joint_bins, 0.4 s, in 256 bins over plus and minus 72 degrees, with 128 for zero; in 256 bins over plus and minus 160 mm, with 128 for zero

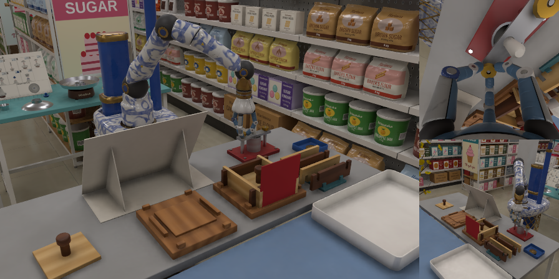R joints -13 34 27 94 -17 56 40, 472 269 108, -1 1 -100, 99 11 0, 23, tips 0 -20 146, 16 10 146, -16 11 146. Torso joints 508. Base. Camera 1561 -616 700, -76 51 -41, 56 83 -1

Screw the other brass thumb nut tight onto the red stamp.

112 125 106 128 143 126 208 16 129 129 128 128 128 128 128 127 128 128 128 128 128
